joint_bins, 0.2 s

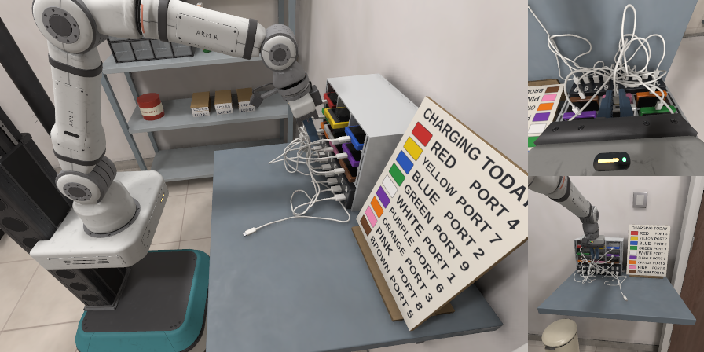R joints -1 17 89 2 52 -6, 663 16 134, 37 3 -93, -11 99 -1, 11. Torso joints 321. Camera 559 -555 508, -3 75 -66, 100 0 -5

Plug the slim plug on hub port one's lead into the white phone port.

127 130 125 128 129 129 0 128
